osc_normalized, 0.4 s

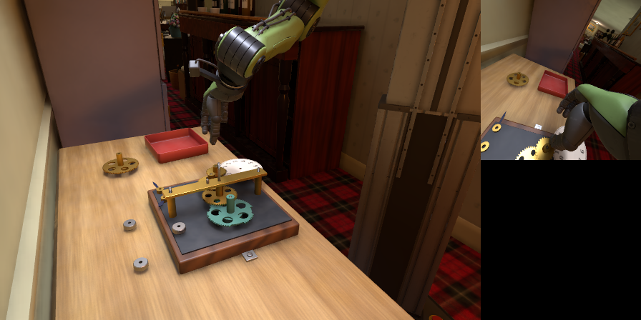R 292 -451 156, 9 -10 -99, -74 -67 0, 44, tips 15 18 124, 23 76 125, 6 76 125, -10 40 66. Base. Camera 872 -82 430, -80 -40 -44, -45 89 1

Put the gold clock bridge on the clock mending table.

[0.006, 0.004, 0.004, 0.000, 0.000, 0.000, 0.10, 0.000, 0.000, 0.000, 0.000, 0.000, 0.000, 0.000, 0.000, 0.000, 0.000, 0.000, 0.000, 0.000, 0.000, 0.251]
